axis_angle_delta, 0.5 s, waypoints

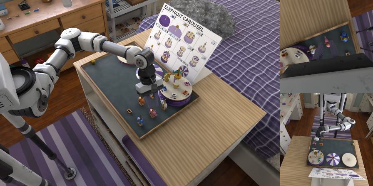R 684 -134 109, -1 -40 -92, -100 3 0, 23. Base. Camera 364 -550 858, 32 53 -79, 86 -51 0

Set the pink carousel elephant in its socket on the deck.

position: 0.0 0.0 -2.5; rotation: 0.16 0.23 0.96 0.2
base: 0.0 0.0 0.0
